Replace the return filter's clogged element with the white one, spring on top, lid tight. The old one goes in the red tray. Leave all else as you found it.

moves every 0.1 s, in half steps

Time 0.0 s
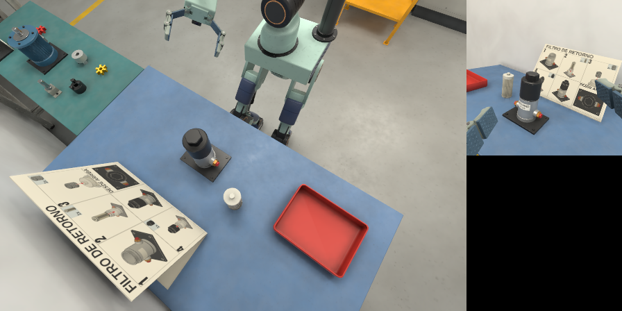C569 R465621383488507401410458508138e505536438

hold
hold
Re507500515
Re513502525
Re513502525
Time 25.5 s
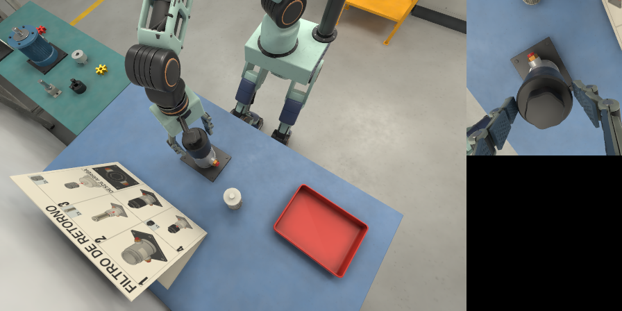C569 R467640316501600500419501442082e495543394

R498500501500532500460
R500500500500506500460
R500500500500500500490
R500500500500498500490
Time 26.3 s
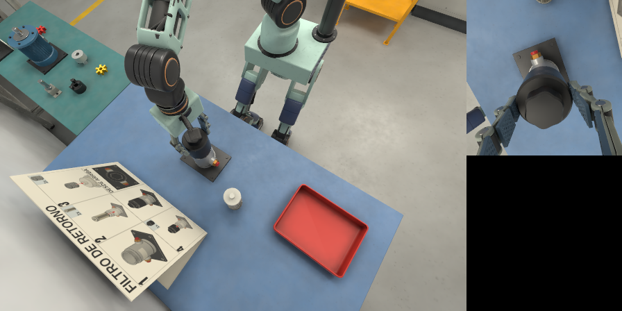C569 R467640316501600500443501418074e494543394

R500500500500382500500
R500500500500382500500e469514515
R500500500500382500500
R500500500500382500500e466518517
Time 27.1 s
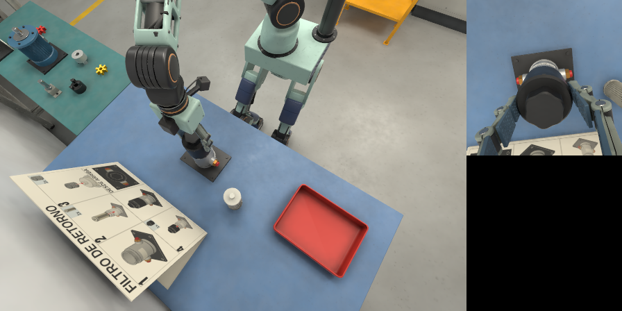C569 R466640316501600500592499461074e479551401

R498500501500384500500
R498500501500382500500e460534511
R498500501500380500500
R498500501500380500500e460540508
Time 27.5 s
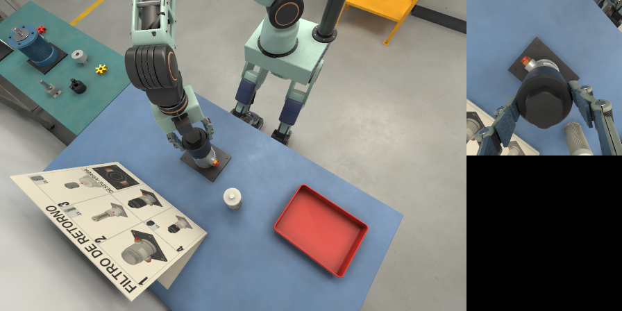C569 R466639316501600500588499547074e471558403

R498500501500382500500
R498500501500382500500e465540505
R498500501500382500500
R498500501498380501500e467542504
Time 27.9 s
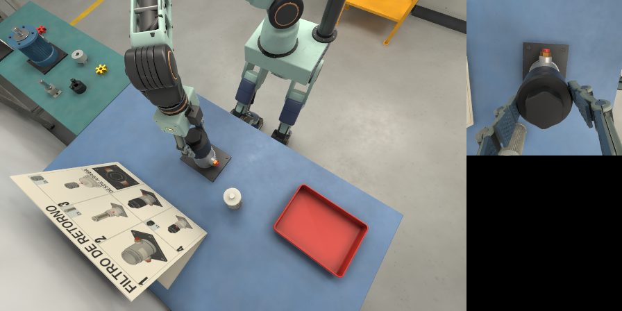C569 R466639316501600500519500598074e464566403

R498500501498380501500
R498500501498382501500e472540501
R498500501498382501500
R501498502500418500500
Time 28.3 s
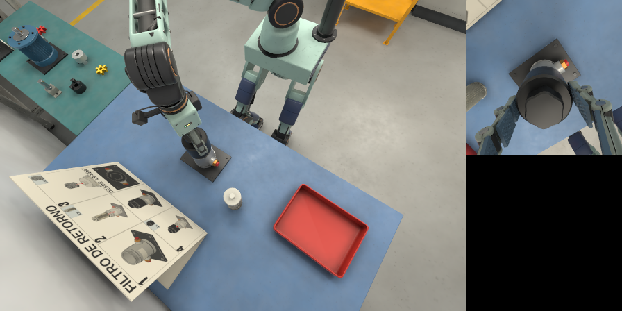C569 R466639316501600499438501578074e458575403

R500496500500466500500
R500492500
R500490500
hold
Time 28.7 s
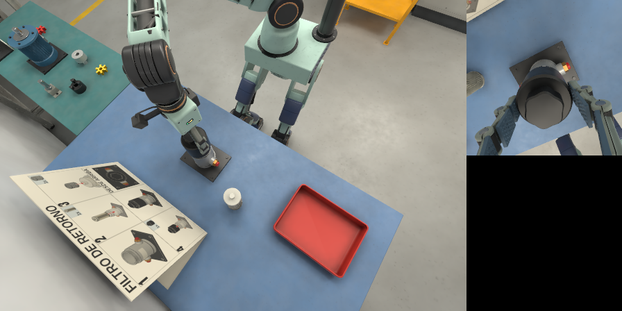C569 R466638316501600499432501574074e457576403

hold
hold
R501488502
R501474502e503496498
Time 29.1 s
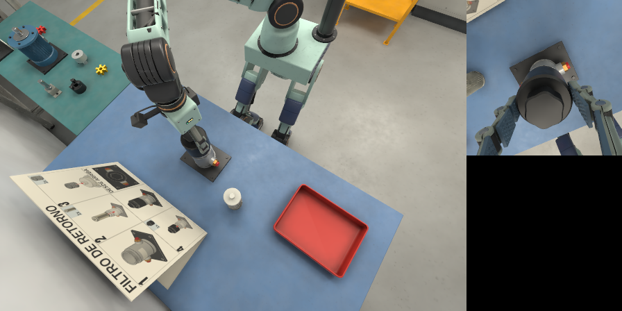C569 R466637316501600500432501574074e458575403

R500450500e510486494
R498432501e515478493
R492422505500504500500
R479432511501508502500
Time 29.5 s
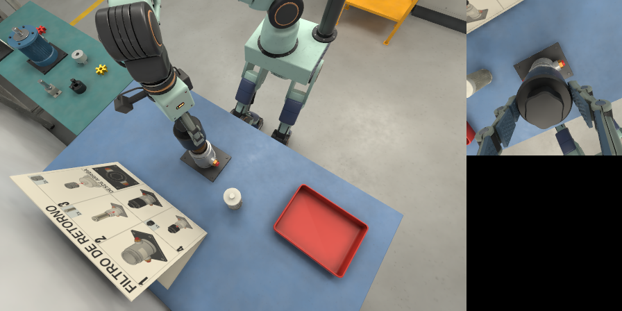C569 R465622317501600499434501575074e460571403

R451476524503518501500
R425520535500526500500
R411544542499532498500e477524543
R413548543500532500500e477528538
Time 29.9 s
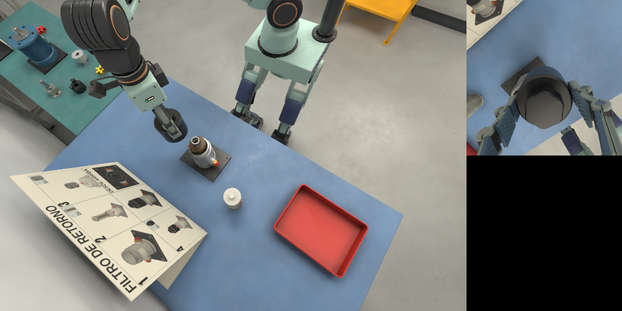C569 R449626324502600500450501587074e459571409

R419554537501530502500
R429564533501526502500
R453580523500516500500
R475594513500508500500e478540518
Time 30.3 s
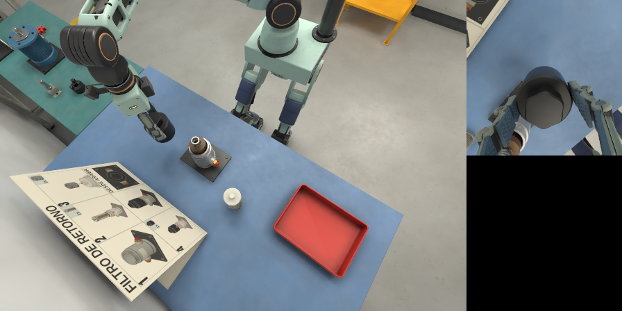C569 R436639330502600500464501593074e455578415

R492600505e477546512
R498598501e481542507
R502584499e486534504
R502560499498500501500e489526502
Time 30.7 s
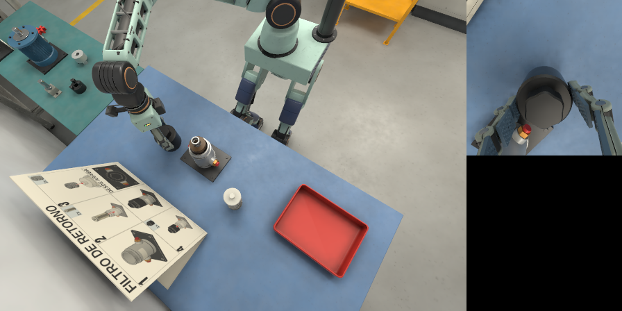C569 R435660331501600500465500594074e450587416

R502536499
R501520502500500500522
hold
hold
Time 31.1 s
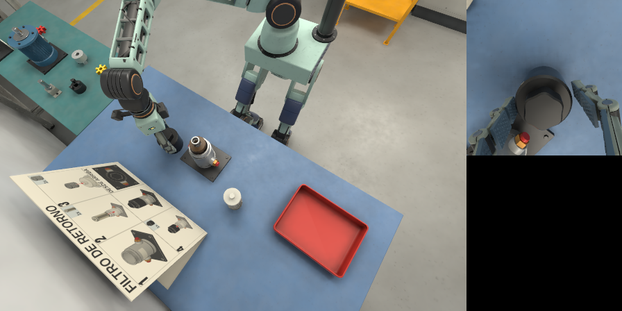C569 R435666331501600500465500594090e449589417

hold
hold
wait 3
R500478500
R500454500
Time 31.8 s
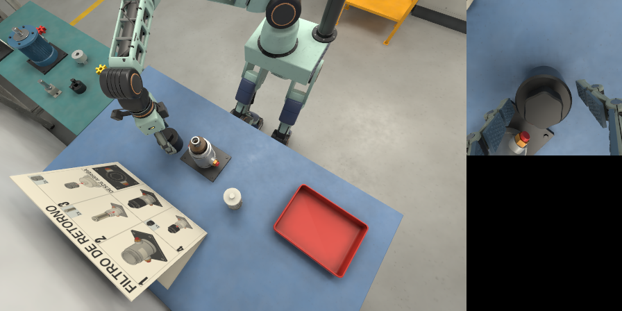C569 R435664331501600500465500594096e450588417

R500432500
R498422501e513470499
R500416500e514470496
R506416498498500501472e517464497
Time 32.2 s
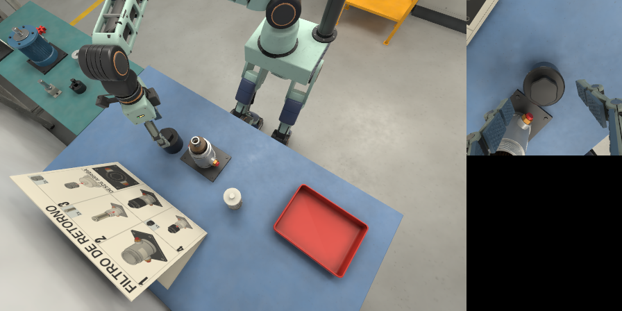C569 R435650331501600500465501594096e453581417

R525422491497496507500e519460500
R545432486496490512500e522458505
R568448476492486517500e525456510
R586462472488484522500e529456512
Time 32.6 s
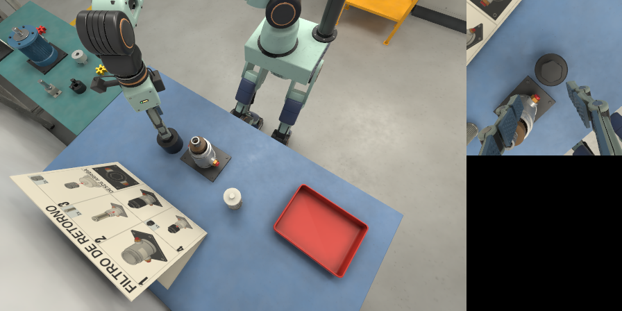C569 R442634328494600496460501592069e458572418

R594468469487480525500e530456510
R594472469487480525500e530458502
R590484470488482522500e527464495
R582498472490484518500
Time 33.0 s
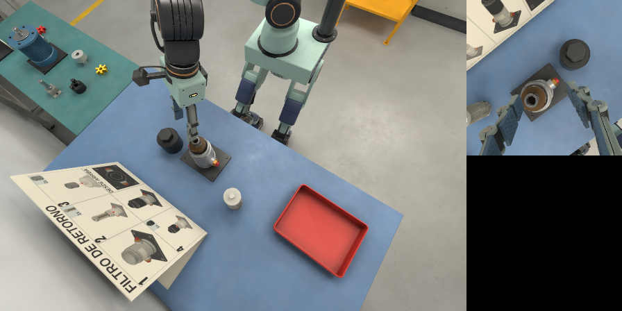C569 R462628322477596485448501585068e464563419

R555518482493488511500
R523532492
R503526498
hold
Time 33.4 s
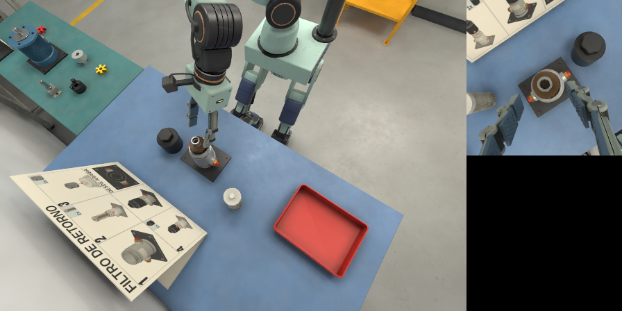C569 R472632319471593479442500582068e466561417

hold
hold
R490518499
R482538497
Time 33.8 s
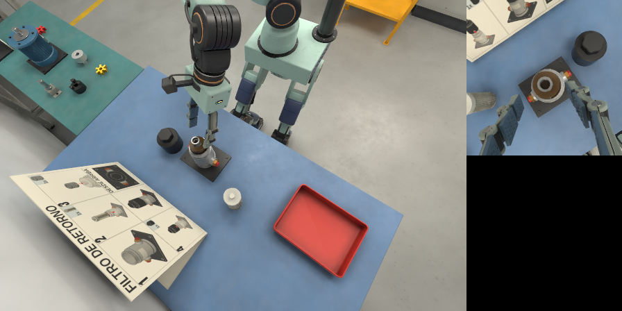C569 R471634319471594479442500582068e465562417

R480548494
R485548491e482524490
R489538493
R491524494
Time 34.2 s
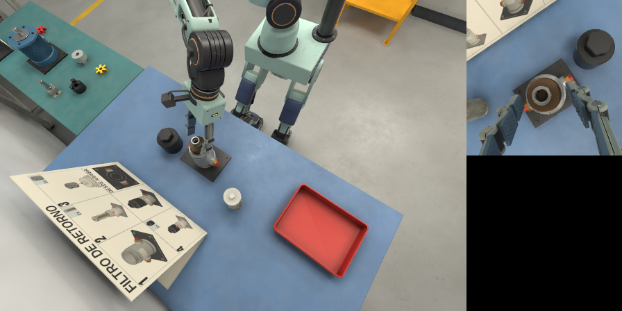C569 R467644317471594480442500582068e462566415

R496512498
R497506499
hold
hold
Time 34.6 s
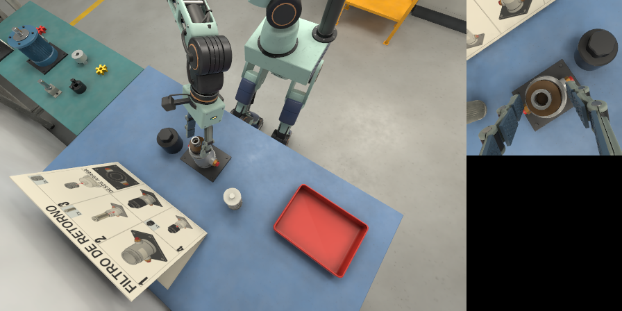C569 R467645317471594479442500582068e462566414

R500500500500500500475
hold
hold
hold
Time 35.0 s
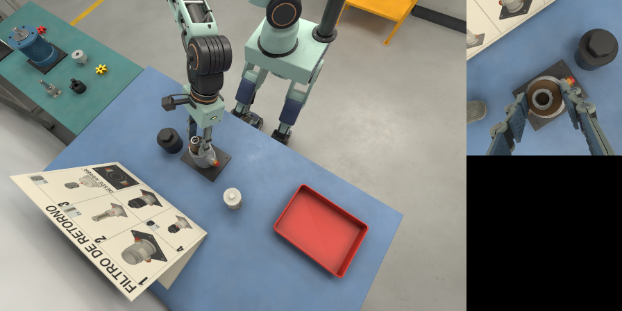C569 R467645317471594479442500582049e462567414

hold
hold
R500500500500500500493
R500500500500500500504
hold
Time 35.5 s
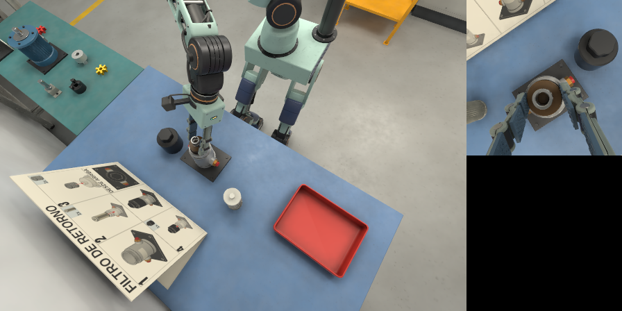C569 R467645317471594479442500582049e462567414

hold
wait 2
R500486500
R500468500
R498442501
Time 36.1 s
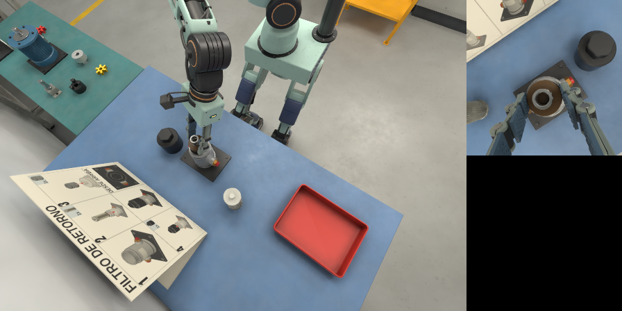C569 R467643317471594479442500582049e462565415

R500426500e514482510
R500414500e514480508
R499412498e518478505
R502410496e522476501
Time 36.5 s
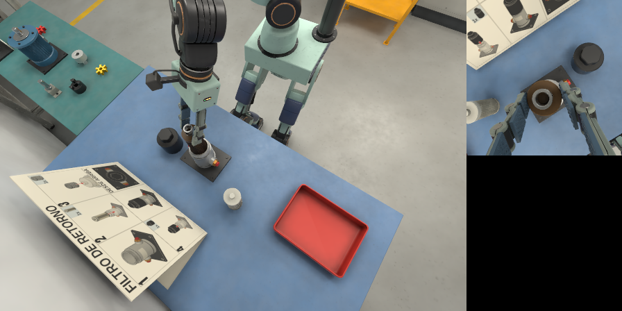C569 R467625317472594479442501582049e466561417

R512416493499498503500e522478493
R538438474499492503500e519480474
R564464455500486500500
R580488443500482500500
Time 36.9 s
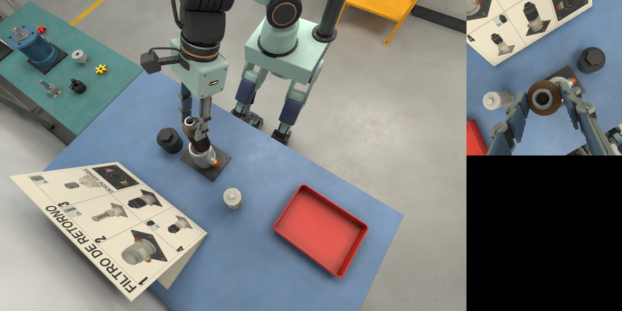C569 R472612313472593478439501579049e470557411

R588500440500480500500
R591506438498478501500
R590506436498478501500e518504432
R588506440499480498500e520508431
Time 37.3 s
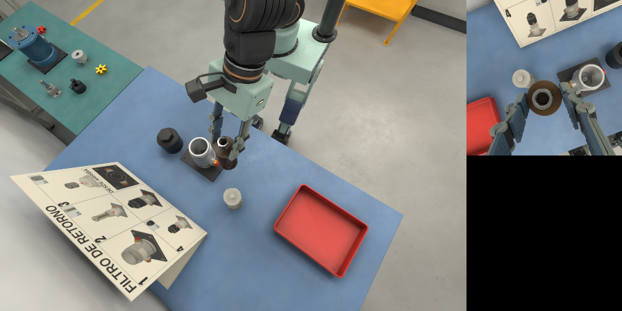C569 R494612298476593474426500567049e475556396

R588506440499480498500e526508432
R589506439497478499500e530508431
R589506439497478499500e532510430
R589504439497480499500e536512430
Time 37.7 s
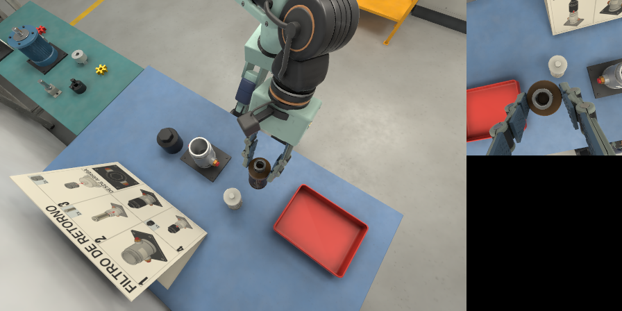C569 R513614285481594471417500555049e482558381

R589504439498480501500e541516429
R591504438500478500500
R589506439499480498500
R589506439497480499500
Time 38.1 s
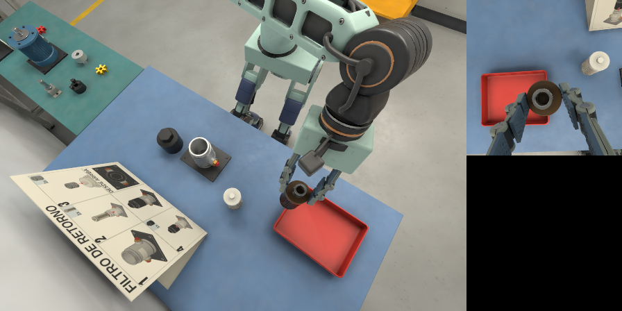C569 R532615272485594469409500542049e493561365

R589506439497478499500e555528437
R588516440497480499500e556534439
R579532445497482499500e551536446
R559560458497486499500e531536459
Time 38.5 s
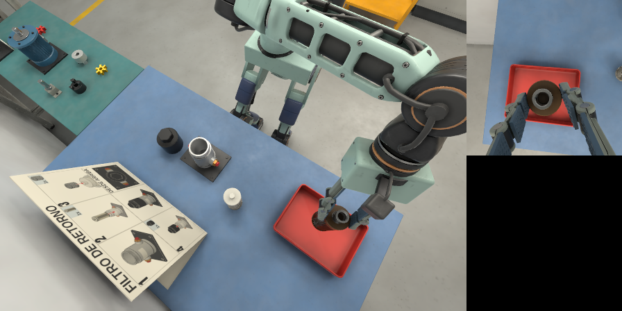C569 R551619260490594466404500528049e506568352

R537586472497490499500e505538471
R514600489e484538479
R502602499
R498588501
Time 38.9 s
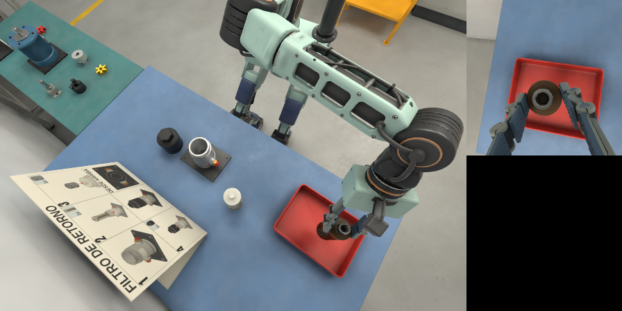C569 R556636256491593465403500524049e505576347

R498566501
R500540500
R498520501500500500521
R499508503
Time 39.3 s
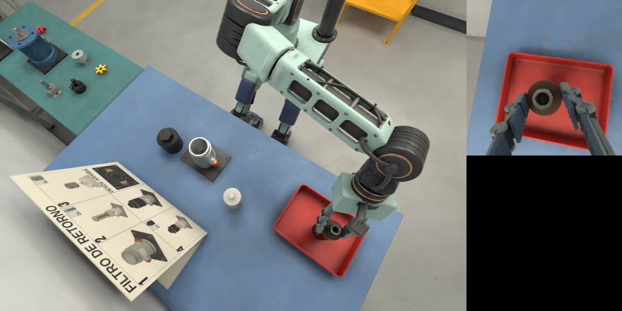C569 R556650256492593465403500524050e504579345

hold
hold
hold
hold
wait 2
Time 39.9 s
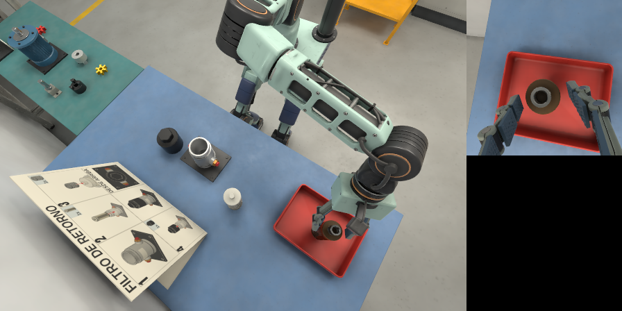C569 R556650256492593465403500524070e503579346

R500476500
R499448498500500500506e505488504
R492428503502502499500
R478426509502504499500
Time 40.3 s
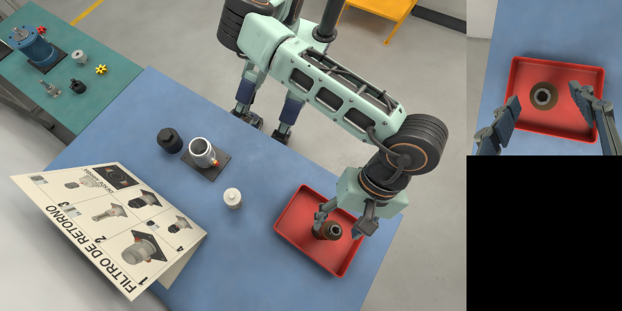C569 R555638256492593465403501525076e504577347

R446444522500510500500
R414470533500518500500e450476541
R399490538502520499500e439484546
R395498540503520501500e441484549
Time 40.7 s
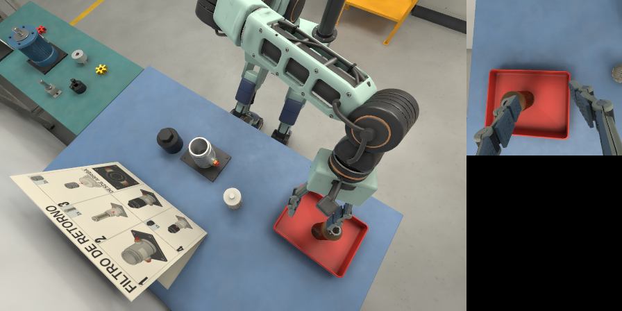C569 R536632263488594467407501537076e495571356

R395500540503522501500e445486551
R395500540502522499500e449488551
R395502540503522498500e453488553
R395502540504520500500e459490552
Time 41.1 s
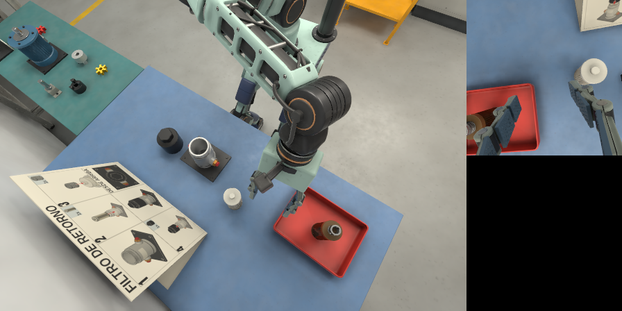C569 R514632272484594470414501551076e483568367

R397506539503520501500e461494551
R405512536503520501500e465498546
R435524524503514501500e473506529
R470534512
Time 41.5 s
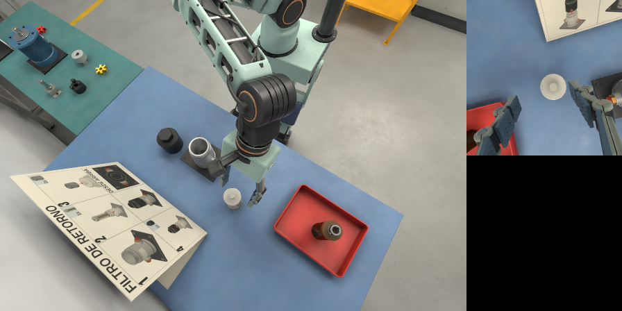C569 R497635278481594473421501561076e475567377

R490526504501502502500
hold
R500500500
hold
R500504500500500500496
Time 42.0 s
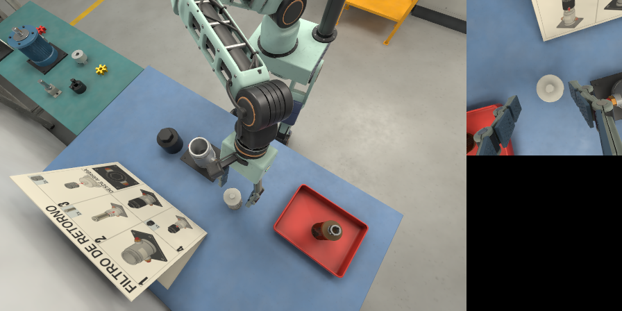C569 R496638279480594474421500561076e474568377

R493518504
R486536509
R483546503
R489546493
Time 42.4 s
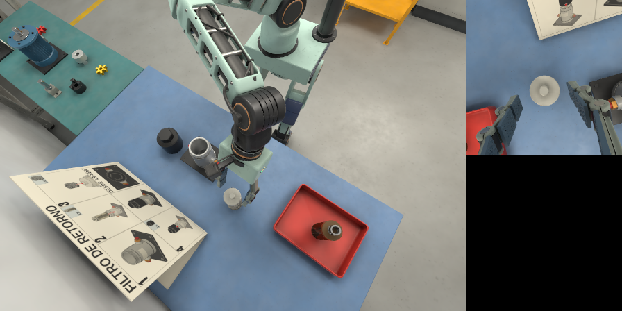C569 R493645280480594474421500562072e472570378

R494536490
R496522493e493516493
R496512498
hold
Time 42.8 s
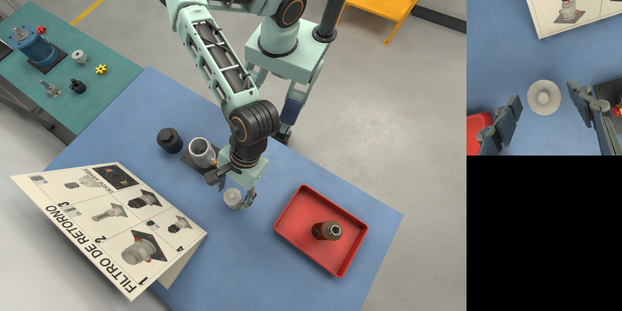C569 R492651278480594474421500562072e471573376

R500502500
R500500500500500500471
hold
hold
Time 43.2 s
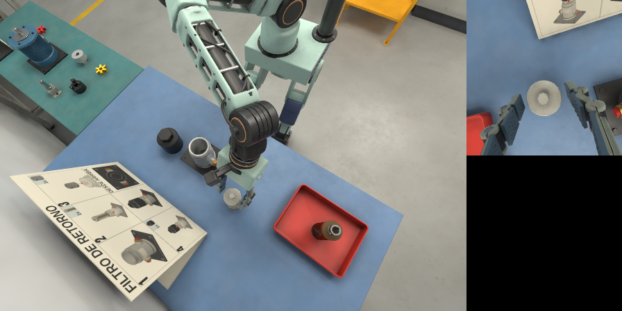C569 R492651278480594474421500561059e471573376

hold
hold
hold
hold
R500500500500500500493
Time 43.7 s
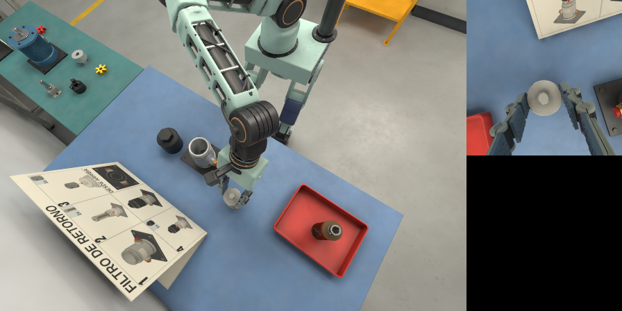C569 R492651278480594474421500561048e471573376

R500500500500500500504
hold
hold
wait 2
R500488500
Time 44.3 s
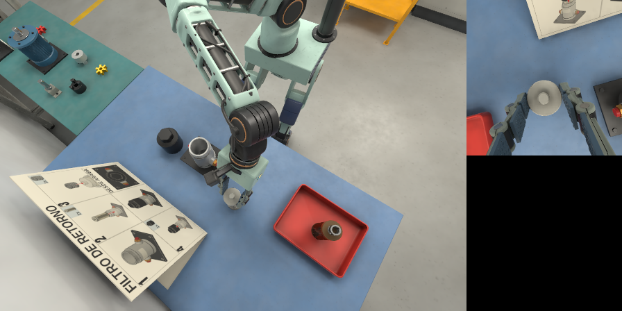C569 R492651278480594474421500561048e471573376

R500472500
R500446500
R498430504e509478514
R487424520500504500500e504474526
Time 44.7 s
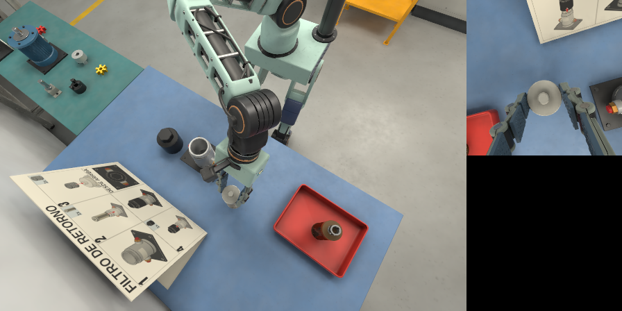C569 R492641278480594474421500561048e473570377

R476428537500508500500e501468539
R463438554500512500500e496466557
R454450569500516500500e492468569
R449456577502518499500e491470576
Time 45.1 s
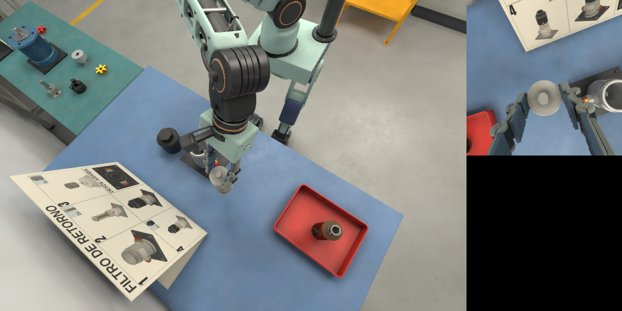C569 R486628287478594475425501567048e471563390

R449458580502518499500e493474575
R449460580503516501500e498476575
R449462580503516501500e500480575
R449470577501518502500e501486573
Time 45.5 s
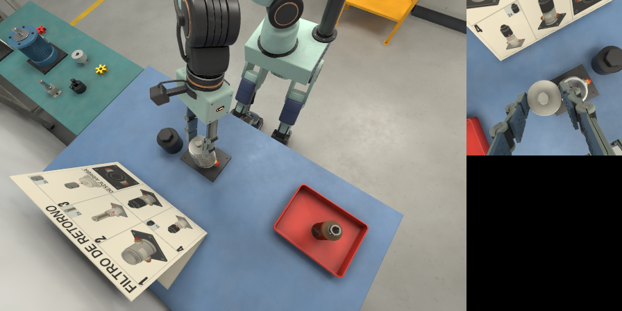C569 R474618307475594478436501576048e470557407

R452486570500516500500
R469510545502510499500
R488528519
R498524501
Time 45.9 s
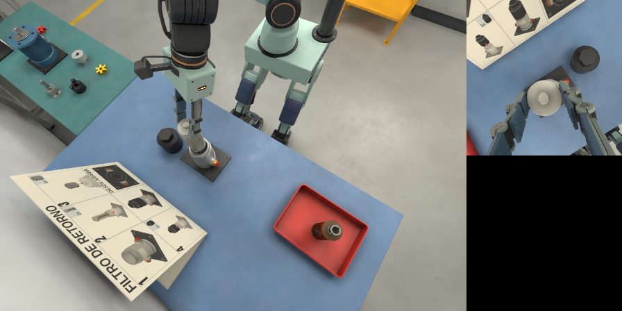C569 R467618317474594480442501581048e469557417

hold
hold
hold
R500504500
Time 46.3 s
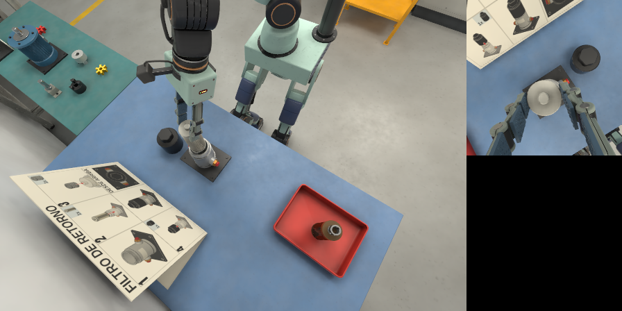C569 R467620317474594481442501581048e469557416

R500510500
R502518499
R502526499
R500542500
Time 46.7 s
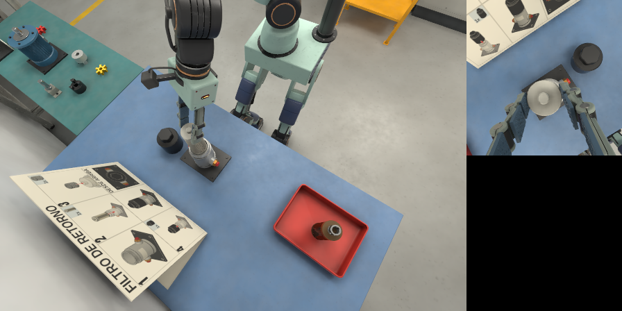C569 R467625316473594481442500581048e469558416

R498558501
R500568500e482520495
R500568500e480522491
R500560500e485518491
